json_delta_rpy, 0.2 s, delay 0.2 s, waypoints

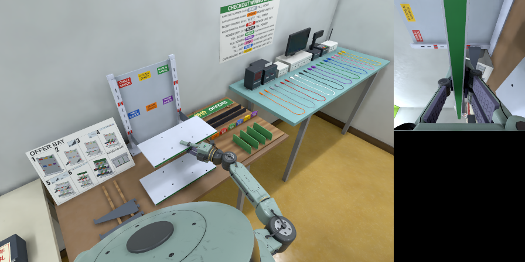R 836 3 193, 52 86 1, 0 1 -100, 12. Base. Camera 43 -61 983, 75 -1 -66, -5 -100 -5

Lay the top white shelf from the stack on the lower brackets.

{"arm": {"position": {"x": 84.6, "y": 52.3, "z": -4.2}, "rotation": {"roll": -0.6, "pitch": 0.4, "yaw": -0.8}, "grip": 0.00}, "base": {"forward": 0.3, "left": -0.2, "turn_left": 0.0}}
